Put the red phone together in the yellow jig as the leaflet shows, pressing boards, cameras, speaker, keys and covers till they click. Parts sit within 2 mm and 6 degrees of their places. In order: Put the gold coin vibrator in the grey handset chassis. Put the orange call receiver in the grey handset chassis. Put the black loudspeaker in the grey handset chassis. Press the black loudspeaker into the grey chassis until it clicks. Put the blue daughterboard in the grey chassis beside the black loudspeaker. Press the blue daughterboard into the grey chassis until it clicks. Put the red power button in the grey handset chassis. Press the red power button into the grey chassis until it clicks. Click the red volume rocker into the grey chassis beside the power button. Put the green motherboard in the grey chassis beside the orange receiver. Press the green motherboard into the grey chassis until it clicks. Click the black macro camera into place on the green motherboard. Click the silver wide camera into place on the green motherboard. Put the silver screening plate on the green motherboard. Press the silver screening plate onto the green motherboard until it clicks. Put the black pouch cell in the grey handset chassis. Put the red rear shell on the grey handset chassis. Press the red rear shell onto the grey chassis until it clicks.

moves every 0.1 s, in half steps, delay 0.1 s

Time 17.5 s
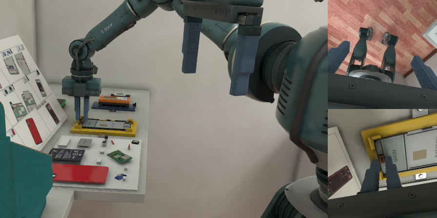C518 R443600504500600500600500504013e501500490 L518529365500600501454499589110e564488307

R529474482500484500500
R555476467500460500500
R577486457500436500500
R584494451500424500500
R587498450501418498500
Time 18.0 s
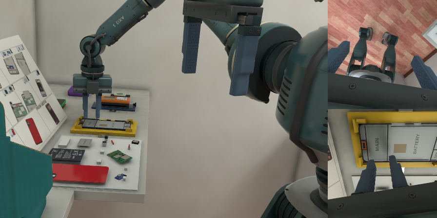C518 R454596498500600500595500532025e509490491 L518529365500600501454499589110e564488307

R587502450501416498500
R587504450499418497500e550478521
R585508449499422497500e546486524
R579514453498430499500e537496525
R555524467500452500500e513504516
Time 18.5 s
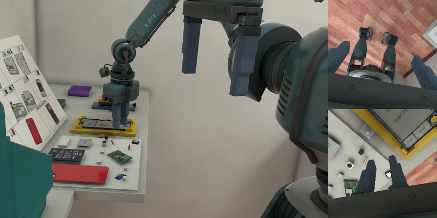C518 R477596485500600500546500589025e522482495 L518529365500600501454499589110e564488307

R529530482500474500500e491510507
R511522494e487510501
R503508499499498497500e496504500
Re500502500
R500500500500500500500
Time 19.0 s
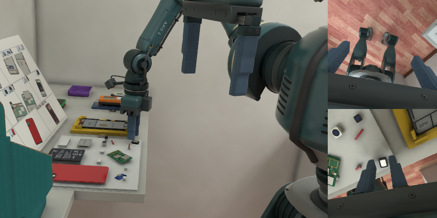C518 R486601480501600499523500597025e522483497 L517529365500600501454499589110e564488307

hold
hold
R498510499
R498518499
R500518500
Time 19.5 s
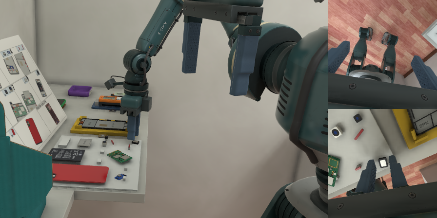C518 R486602480500600499523500597025e522483497 L518529365500600501454499589110e564488307

R499514502500498500500
hold
R500502500
hold
hold
R500500500500500500487
